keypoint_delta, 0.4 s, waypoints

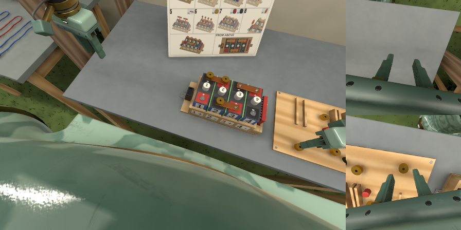R 445 437 78, 0 100 0, -100 0 -5, 40. L -249 323 354, 0 100 0, -89 0 45, 42. Base. Head 19 68. Camera 497, 0 92 38, 100 0 0

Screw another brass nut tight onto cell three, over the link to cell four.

R499544500501499503501499502 L500500500 B500500500
